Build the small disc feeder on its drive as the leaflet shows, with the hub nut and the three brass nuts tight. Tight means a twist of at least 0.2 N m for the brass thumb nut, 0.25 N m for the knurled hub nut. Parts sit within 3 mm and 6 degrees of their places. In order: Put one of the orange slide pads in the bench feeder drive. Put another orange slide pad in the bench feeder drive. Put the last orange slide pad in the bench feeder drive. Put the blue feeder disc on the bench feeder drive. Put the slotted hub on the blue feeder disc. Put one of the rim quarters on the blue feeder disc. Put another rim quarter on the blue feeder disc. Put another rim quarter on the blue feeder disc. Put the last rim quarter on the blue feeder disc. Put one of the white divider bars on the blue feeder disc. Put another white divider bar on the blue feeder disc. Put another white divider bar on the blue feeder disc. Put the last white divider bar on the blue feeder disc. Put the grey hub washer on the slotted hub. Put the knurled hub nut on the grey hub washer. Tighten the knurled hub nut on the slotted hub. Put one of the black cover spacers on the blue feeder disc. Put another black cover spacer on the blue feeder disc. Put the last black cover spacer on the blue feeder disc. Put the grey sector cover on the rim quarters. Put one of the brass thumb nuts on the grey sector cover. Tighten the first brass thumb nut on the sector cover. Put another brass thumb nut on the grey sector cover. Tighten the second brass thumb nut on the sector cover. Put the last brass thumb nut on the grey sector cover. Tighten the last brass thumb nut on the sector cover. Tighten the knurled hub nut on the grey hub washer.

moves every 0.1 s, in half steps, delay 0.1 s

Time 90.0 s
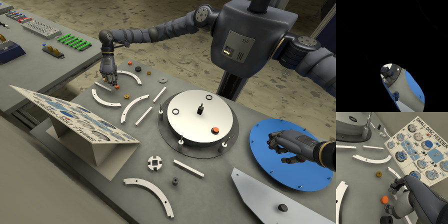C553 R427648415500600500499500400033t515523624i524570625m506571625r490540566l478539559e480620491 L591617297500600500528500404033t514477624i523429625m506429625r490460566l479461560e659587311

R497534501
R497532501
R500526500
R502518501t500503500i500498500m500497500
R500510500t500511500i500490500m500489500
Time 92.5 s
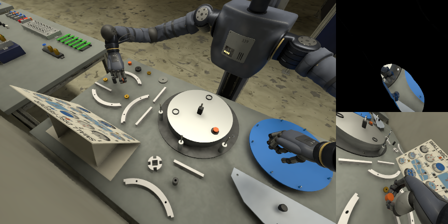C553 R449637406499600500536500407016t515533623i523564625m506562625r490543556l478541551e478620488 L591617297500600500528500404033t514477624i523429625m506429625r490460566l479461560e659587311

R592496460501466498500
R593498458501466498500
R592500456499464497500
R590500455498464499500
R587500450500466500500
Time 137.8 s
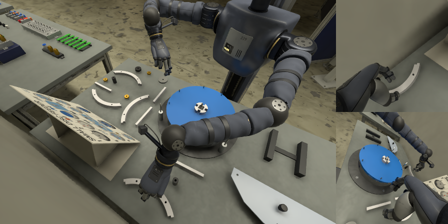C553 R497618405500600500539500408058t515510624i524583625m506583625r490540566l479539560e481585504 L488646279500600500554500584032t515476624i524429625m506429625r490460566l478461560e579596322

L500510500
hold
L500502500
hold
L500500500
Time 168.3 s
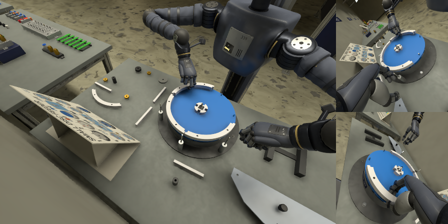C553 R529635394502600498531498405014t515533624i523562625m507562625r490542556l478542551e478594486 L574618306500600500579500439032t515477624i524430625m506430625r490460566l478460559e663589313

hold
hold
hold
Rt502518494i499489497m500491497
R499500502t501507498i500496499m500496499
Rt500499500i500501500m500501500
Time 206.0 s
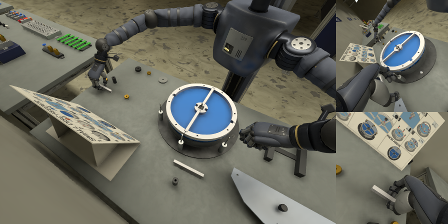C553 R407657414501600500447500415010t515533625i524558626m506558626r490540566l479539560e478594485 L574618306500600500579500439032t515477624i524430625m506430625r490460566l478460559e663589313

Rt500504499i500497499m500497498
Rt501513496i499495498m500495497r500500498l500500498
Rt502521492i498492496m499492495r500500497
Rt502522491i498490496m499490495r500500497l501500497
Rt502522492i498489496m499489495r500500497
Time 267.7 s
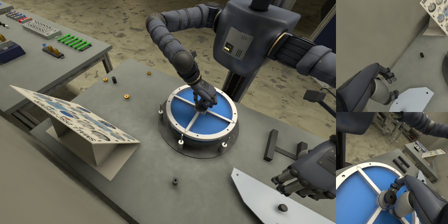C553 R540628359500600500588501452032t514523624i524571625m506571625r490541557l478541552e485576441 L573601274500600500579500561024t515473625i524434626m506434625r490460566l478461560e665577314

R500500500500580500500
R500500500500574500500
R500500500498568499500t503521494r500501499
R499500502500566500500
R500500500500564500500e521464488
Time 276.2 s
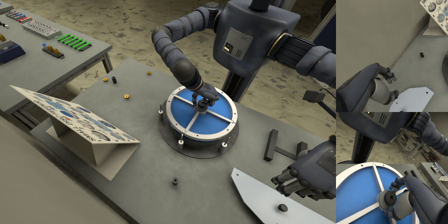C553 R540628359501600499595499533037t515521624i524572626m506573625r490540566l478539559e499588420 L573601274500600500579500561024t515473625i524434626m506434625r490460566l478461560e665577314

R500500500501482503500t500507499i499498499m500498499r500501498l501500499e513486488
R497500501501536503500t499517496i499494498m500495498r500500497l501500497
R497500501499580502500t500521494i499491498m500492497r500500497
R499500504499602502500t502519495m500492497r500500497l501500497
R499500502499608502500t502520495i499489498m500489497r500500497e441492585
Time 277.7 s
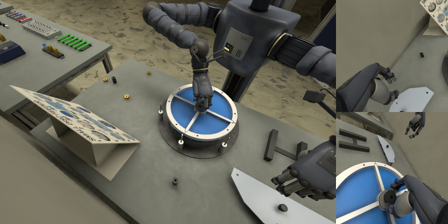C553 R540628359501600500503500400032t515524624i524571625m507572625r490541557l478541551e485574442 L573601274500600500579500561024t515473625i524434626m506434625r490460566l478461560e665578314

R502500501501602503500
R502500501501606503500t504519495r500501499
R501500498501608503500e564484412
R501500498501610504500t503514497i498492499m499492498
R501500498503610503500t500505499i499498499m500498499
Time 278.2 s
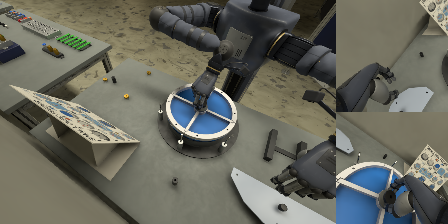C553 R540628359502600499420501440032t517523625i524570625m507571625r490542556l478542551e499571423 L573601274500600500579500561024t515473625i524434626m506434625r490460566l478461560e664578314

R501500498503602503500t499500500i500501500m500501500r500499501e567490436
R500500500501562503500t500498500i501502500m501503500
R500498500501514503500t501497500i501503500m500503500
R499500502502458501500t501496500i500504500m500504500
R497500501502418501500t500492500i500507500m500507500r500498503l500499504
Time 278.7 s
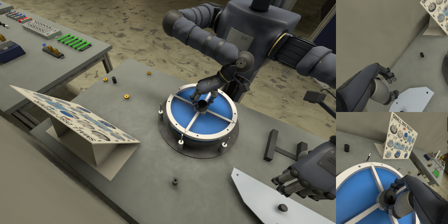C553 R541628358501600500401501488039t516520625i525574625m507575625r490542557l478542551e505570416 L573601274500600500579500561024t515473625i524434626m506434625r490460566l478461560e665578314

R497500503500398500500t499494500m500505500r500499506l500499503
R499498504500392500500m500502500l501498506
R499498502500392500500i499501500r500499503l500499503
R499498502498394499500r500500502l500500503e444514582
R499500502499398497500r500500502l500500502
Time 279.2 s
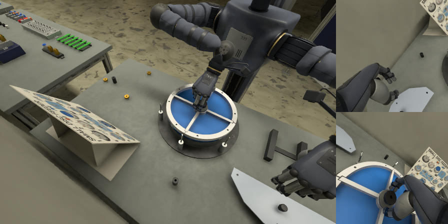C553 R540628359500600501452501412051t515514625i524580625m507580625r490540563l478540557e489571435 L573601274500600500579500561024t515473625i524434626m506434625r490460566l478461560e665578314

R499500502501402498500r500500502
R498500499498410499500r500500502
R497500497498416499500l501500501
R496500499501418498500
R498500499501420498500
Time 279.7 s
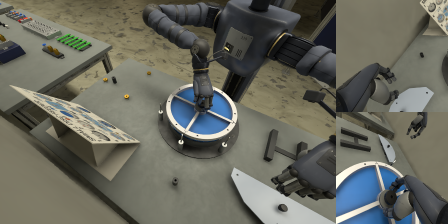C553 R540628359499600501535501406051t515514625i523580625m507580625r490540566l479539559e483577446 L573601274500600500579500561024t515473625i524434626m506434625r490460566l478461560e665578314

R499498497499420497500e503558486
R501500498500416500500
R500502500500408500500
R500500500500400500500
R501500498500394500500
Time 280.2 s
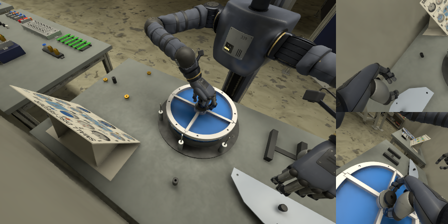C553 R540628359500600500592500460051t515514625i523580625m507580625r490540566l479540559e488590436 L573601274500600500579500561024t515473625i524434626m506434625r490460566l478461560e665577314

R501500498500392500500t500506500i500494500m500494500
R500500500500390500500t500512500i500488500m500488500e564484414
R500500500500404500500t500508500i500492500m500492500e557454429
R500498500501446503500t500507498i500497499m500497499
R498498499t500513497i499495498m500496498r500500497l500500498
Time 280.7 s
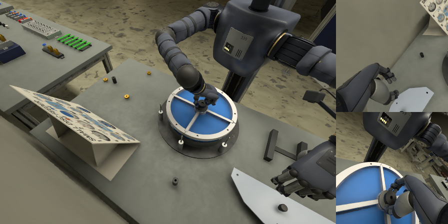C553 R540628358501600500587499549035t516521625i524572626m507571625r490540566l479540559e501586418 L573601274500600500579500561024t515473625i524434626m506434625r490460566l478461560e665578314

R497500501499498502500t501521494i499490497m499492497
Ri499490498r500500497l501500497
R499498502499512502500t501520495i499489498m500490497r500500497e490492511
R499498502499554502500t501519495r500500497l501500498e463488540
R499498502500590500500r500500497l500500498
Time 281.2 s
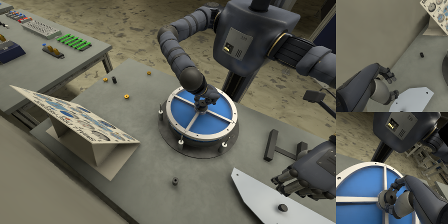C553 R540629358499600500590501544032t515523624i524571625m506570625r490540562l479540556e498584421 L573601274500600500579500561024t515473625i524434626m506434625r490460566l478461560e665577314

R497500503500606500500r500500497l500500498e437490584 Le500502500
R499500502500608500500
R499500502498606499500r500501498l500501498e455464582
R499498502498602499500
R499498502498590499500
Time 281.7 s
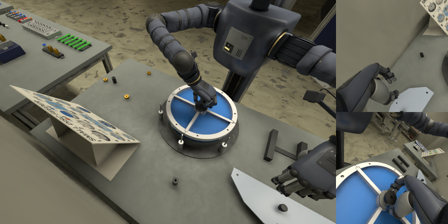C553 R540629359500600500587500451032t514524624i524571625m506571625r490540558l479540553e485577441 L573601274500600500579500561024t515473625i524434626m506434625r490460566l478461560e665578314

R499500502500578500500t504520495r500501499l500501499
R499498502500574500500e511418517
R499498502499572502500
R501500503499568502500r499501499e521442495
R501500503499568502500e509492486
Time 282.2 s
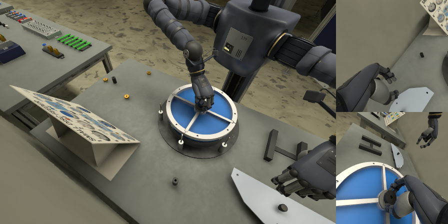C553 R540629359500600500534500406032t515524624i524571625m506571625r490541557l478542552e488559445 L573601274500600500579500561024t515473625i524434626m506434625r490460566l478461560e665578314

R501500503499580502500e499540472
R500500500500592500500e508548454
R500500500500602500500
R502498501501606503500
R503498499501608503500
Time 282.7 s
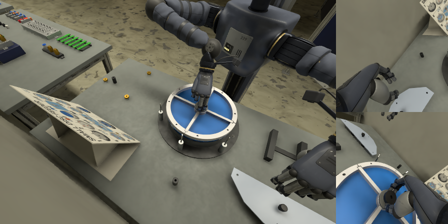C553 R540629359501600500446501416032t516524624i524571625m506571625r490542556l478542551e493565433 L573601274500600500579500561024t515473625i524434626m506434625r490460566l478461560e664578314

R501498498501608503500t502517496m499491498r500501499e561512415
R500498500501610503500t501508498i499495499m500496499r500501500e560532419
R500498500501608503500t501500500i500501500m500501500r500499500
R500498500501576503500t500499500i500502500m500502500r500499500
R502498501501528503500t500498500i500504500m500503500
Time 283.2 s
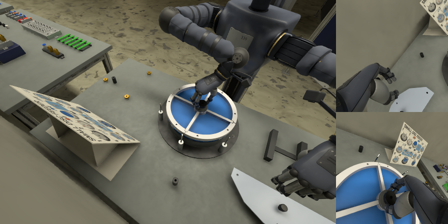C553 R540629359500600500401500488035t515521624i524572625m506571625r490542556l478542551e507570415 L573601274500600500579500561024t515473625i524434626m506434625r490460566l478461560e665578314

R500500500500474500500t501497500i500504500m500504500
R499500502500426500500t501493500i500506500m500507500r500500503l500499502
R497500503500402500500t500494500r500499504l500499503e445482561
R499500502500394500500r500501505
R499500502501392498500r500499505l501498503
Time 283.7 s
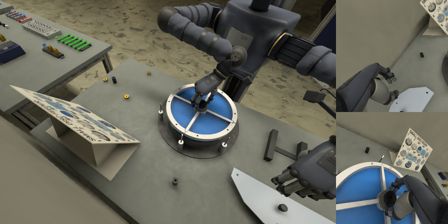C553 R540629359500600500418500443049t515515624i524579625m506579625r490541560l478541554e497568425 L573601274500600500579500561024t515473625i524434626m506434625r490460566l478461560e665578314

R499500502501390498500r500499504l501498503e438512586
R499500502498394499500r500499503l501499503
R499500502498402499500r500500502e461508569
R499500502501408498500r500500502l500500502
R498498499499416497500
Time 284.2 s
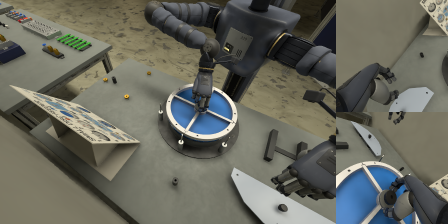C553 R540629359499600501508501400050t515514624i524579625m506580625r490540565l479539558e485571444 L573600274500600500579500561024t515473625i524434626m506434625r490460566l478461560e665578314

R499498497499420497500
R499500497499422497500
R499500497499422497500e497564490
R498500499500420500500 Le498500499
R500502500500410500500
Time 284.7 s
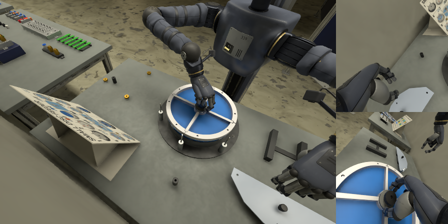C553 R540628359500600500568500426050t515514624i524579625m506580625r490540566l479539559e484583443 L573600274500600500579500561024t515473625i524434626m506434625r490460566l478461560e665577314

R500500500500400500500
R501498498500396500500
R501500498500394500500t500503500i500498500m500498500
R501500498500392500500t500511500i500489500m500489500e561494415
R500500500499394502500t500512500i500488500m500488500e564474419
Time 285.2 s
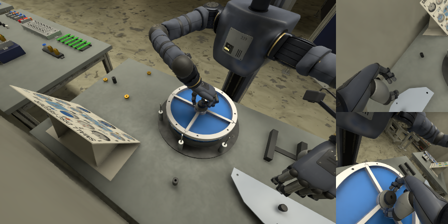C553 R540629359501600500598499521043t515518624i524575625m506576625r490540566l479539559e495590424 L573601274500600500579500561024t515473625i524434626m506434625r490460566l478461560e665578314

R500498500501428503500t500511500i500489500m500489500
R500498500501476503500t500503499i499499499m500500499
R497500501499532502500t500512497i499497499m500497498r500500497l500501498
R497502501499576502500t500520494i498493497m500493496l501500497e451504555
R497500501500600500500i499491498m500491497r500500497l501501497 Le498498499
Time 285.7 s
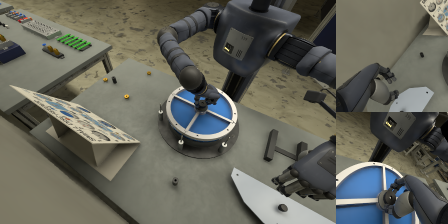C553 R540629358500600500594500533033t515523624i524571625m506572625r490540564l478539558e496588423 L573601274500600500579500561024t515473625i524434626m506434625r490460566l478461560e665577314

R499500502500608500500t502520495i499488498m500488497r500500497l501501498e438488586
R499498502500608500500r500500497l500501498
R499500502500604500500r500500497l500500498
R499500502498596499500i498489497r500500497l500500498
R499500502497586501500
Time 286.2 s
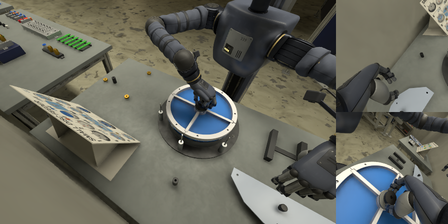C553 R540629359500600500576500435032t514524624i525570626m507571625r490540559l479540554e484582443 L573601274500600500579500561024t515473625i524434626m506434625r490460566l478461560e664578314

R499500502499580502500t504521494r500501498l500501498
R499500502500578500500
R499500502500578500500e503476499
R499500502499580502500m499489496r500501499l500501499e504512482
R499500502499588502500
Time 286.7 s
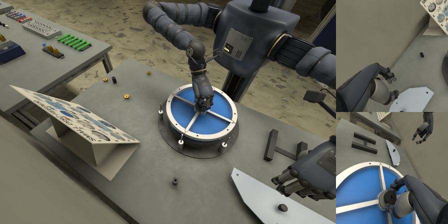C553 R540629359500600500514500401032t514524624i525570625m506571625r490541557l478541551e484574445 L573601274500600500579500561024t515473625i524434626m506434625r490460566l478461560e665578314

R500500500499596502500
R500500500501604503500r499501499
R500498500501608503500
R500498500499608502500
R500498500499608502500t505520495r500501499e564496419
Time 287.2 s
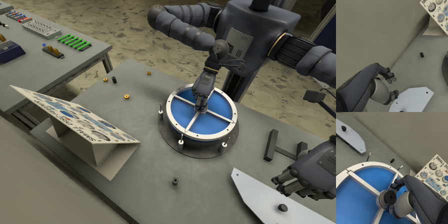C553 R540629359501600500435501424032t514524624i525570625m506571625r490542556l478542551e495572427 L573601274500600500579500561024t515473625i524434626m506434625r490460566l478461560e665578314

R498498499502610501500
R500498500502604501500e567490436
R499498502501568503500t508521495e544478465
Rt510521495
R499498504500506500500
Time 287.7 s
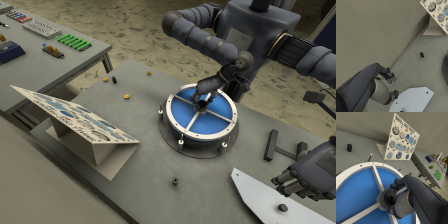C553 R540629358500600500400500494031t510524624i525569625m506571625r490543556l478542551e508570414 L573601274500600500579500561024t515473625i524434626m506434625r490460566l478461560e665578314

Rt512521494
R499500502500500500500
hold
Rt513522494i496490497
hold
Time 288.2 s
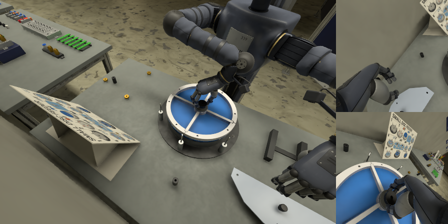C553 R541629358500600500400500494031t512524624i525569625m506571625r490543556l478542551e508570414 L573601274500600500579500561024t515473625i524434626m506434625r490460566l478461560e665578314

R499500502500500500500
hold
hold
hold
Rt513522494i497489497
R499498502500504500500t507511498i498494499m500495499
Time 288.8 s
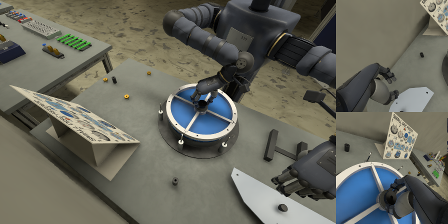C553 R540629359500600500400500493032t513524624i524570625m506571625r490543556l478542551e507570414 L573601274500600500579500561024t515473625i524434626m506434625r490460566l478461560e665578314

R499498502500506500500t499500500i500499500m500499500
R499498502500506500500t500499500i500502500m500501500
Rt500498500i500503500m500503500
Rt501497500i500504500m500504500
R500498500500502500500t501492500i500508500m500508500r500499502l500499501
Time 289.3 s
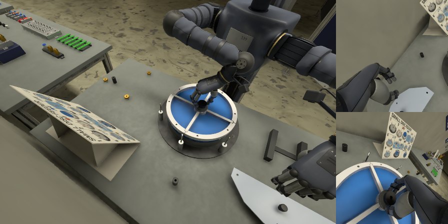C553 R540629359500600500400500496040t513519624i525574625m506575625r490543556l478542551e508570414 L573601274500600500579500561024t515473625i524434626m506434625r490460566l478461560e665578314

Rt502493500i499506500m500506500r500497503l501497503
R500500500500502500500i499504500r500498506l500499504
Rr500499504l500499503
Rt501500500l500501504
Rr500500502l501499504
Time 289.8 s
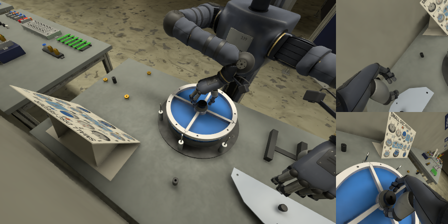C553 R540629359500600500400500497051t515514624i524579625m506580625r490540562l478540557e508570414 L573601274500600500579500561024t515473625i524434626m506434625r490460566l478461560e665578314

R500500500500478500500r500500502l501499504
R500500500500440500500r500500502
R499500502500414500500r500500502
R499498504500404500500r500500502e444486563
R499498504501404498500r500500502
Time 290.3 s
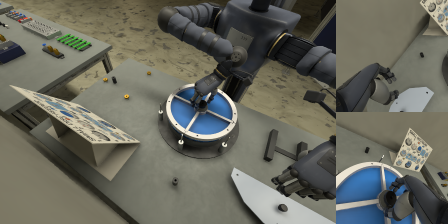C553 R540628359500600501422500437051t515514624i524580625m506580625r490540565l479539560e499568423 L573601274500600500579500561024t515473625i524434626m506434625r490460566l478461560e665578314

R499500502501404498500e442504575
R500502500499402497500
R499500502499402497500e454518573
R497500501499406497500
R497500501499412497500e474512550
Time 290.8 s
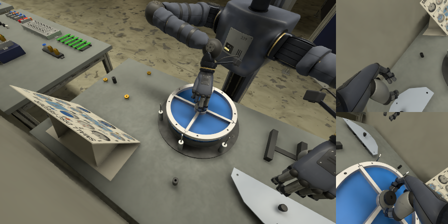C553 R540629359500600501492501400051t515514624i524580625m506580625r490540566l479539560e486571441 L573600274500600500579500561024t515473625i524434626m506434625r490460566l478461560e665578314

R500500500499416497500
R499498497498420499500
R499500497500422500500
R498500499501420498500e498570489
R500500500501416498500e507584473 Le498500499
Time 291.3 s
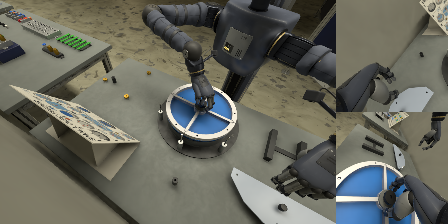C553 R540628359499600501563501422051t515514624i524580625m506580625r490540566l479539560e483580445 L573601274500600500579500561024t515473625i524434626m506434625r490460566l478461560e665577314

R500502500499432497500
R500500500498464499500
hold
hold
R499500502502502501500t500509500i500492500m500492500
